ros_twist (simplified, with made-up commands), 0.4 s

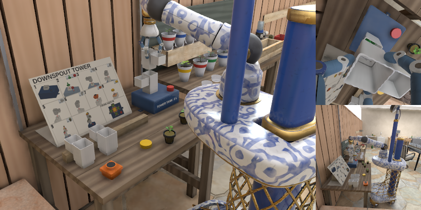R 636 52 277, 1 1 -100, -96 -29 -1, 60, tips 0 -35 145, 35 18 146, -35 19 146. Base. Camera -640 733 710, 78 -44 -45, -49 -87 0

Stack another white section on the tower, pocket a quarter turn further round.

twist: {linear: {x: -0.008, y: 0.001, z: -0.041}, angular: {x: -0.01, y: 0.03, z: 0.00}}
gripper: {position: 0.045}
thumb: {thumb_x: 0.000, thumb_y: 0.000, thumb_z: 0.002}
index: {index_x: 0.000, index_y: 0.000, index_z: 0.000}
middle: {middle_x: 0.000, middle_y: 0.003, middle_z: 0.002}
cmd_vel: {linear: {x: 0.000, y: 0.000}, angular: {z: 0.000}}
